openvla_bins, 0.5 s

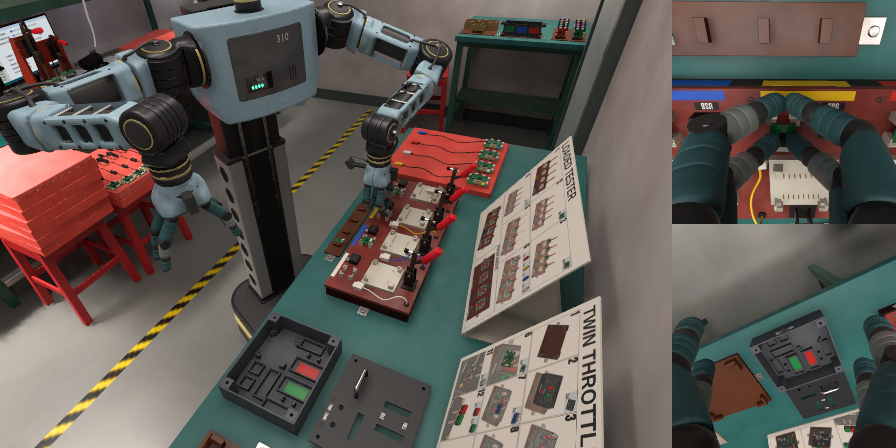R -241 30 688, 5 77 64, 78 -43 45, 112, tips 19 -66 131, 19 66 131, -19 66 131, -19 -66 131. L 113 -51 1052, 5 76 64, 45 -59 67, 0, tips 19 7 130, 19 -6 130, -19 -11 132, -19 10 131. Base. Camera 707, -5 -77 -64

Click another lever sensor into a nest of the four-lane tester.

128 128 128 128 128 128 255 128 128 128 128 128 128 128 128 128 128 128 128 129 137 135 130 126 130 1 128 128 128 128 128 128 128 128 128 128 128 128 128 128 128
